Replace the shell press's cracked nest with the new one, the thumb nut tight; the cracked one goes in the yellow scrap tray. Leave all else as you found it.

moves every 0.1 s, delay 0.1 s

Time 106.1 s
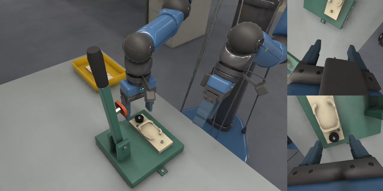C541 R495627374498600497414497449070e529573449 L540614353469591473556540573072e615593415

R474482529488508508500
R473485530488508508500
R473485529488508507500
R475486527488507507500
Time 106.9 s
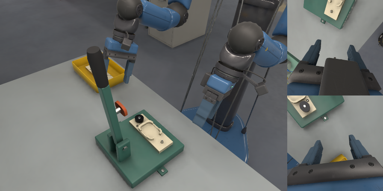C541 R475612397476591468410466473070e533588475 L540613353469591473556540573072e615593415

R496498504498501501500
R498499502
hold
hold
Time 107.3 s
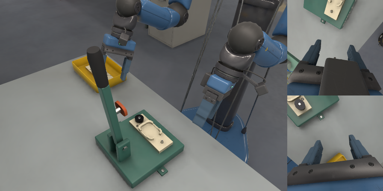C541 R473611399473590465410464476070e534589478 L540614353469591473556540573072e615593415

hold
hold
hold
hold
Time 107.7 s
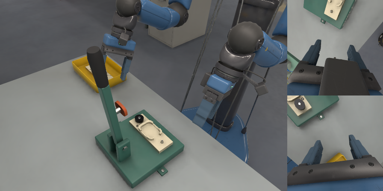C541 R473611399473590465410464476070e534589478 L540613353469591473556540573072e615593415

hold
hold
hold
hold
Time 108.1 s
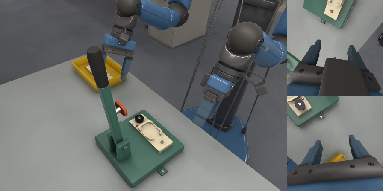C541 R473611399473590465410464476070e534589478 L540614353469591473556540573072e615593415

done
